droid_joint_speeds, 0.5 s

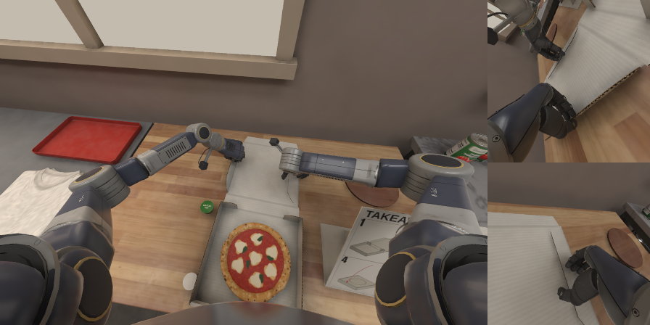R joints 39 72 -112 94 38 -82 129, 497 -193 24, 6 16 -98, 56 -82 -10, 44, tips 15 18 124, 21 76 125, 4 76 125, -13 77 121, -28 79 109. L joints 28 61 -85 64 92 -51 -81, 568 35 33, 34 -5 -94, 15 99 1, 3, tips 14 -29 124, 20 -47 123, 4 -46 123, -12 -47 122, -28 -49 109. Torso joints 596. Base. Head 0 54. Camera 105 1 648, 59 0 -81, 0 -100 0

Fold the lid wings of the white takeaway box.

[0.00, 0.00, 0.00, 0.01, 0.00, 0.00, 0.01, 0.55, 0.000, 0.000, 0.000, 0.000, 0.000, 0.000, -0.001, 0.000, 0.002, 0.000, 0.000, 0.000, 0.000, 0.000, 0.000, 0.01, 0.00, 0.00, 0.01, 0.00, 0.00, 0.00, 0.54, 0.001, 0.042, -0.001, 0.000, -0.052, 0.004, 0.000, -0.046, 0.004, 0.000, -0.046, 0.000, -0.001, -0.051, 0.001, 0.000, 0.000, 0.000, 0.000, 0.00, 0.00]
